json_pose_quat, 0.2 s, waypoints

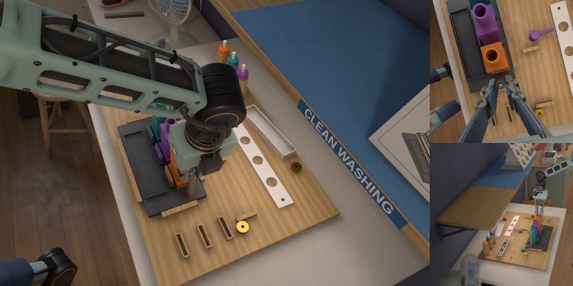R 495 -137 126, 9 24 -97, 94 -33 0, 17. Base. Camera 250 -398 671, 48 41 -78, 72 -69 8
{"arm": {"position": [0.495, -0.137, 0.126], "rotation": [0.073, -0.808, -0.574, -0.107], "gripper": 0.017}, "base": [0.000, 0.000, 0.000]}

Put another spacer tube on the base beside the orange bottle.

{"arm": {"position": [0.495, -0.137, 0.125], "rotation": [0.075, -0.808, -0.574, -0.106], "gripper": 0.056}}
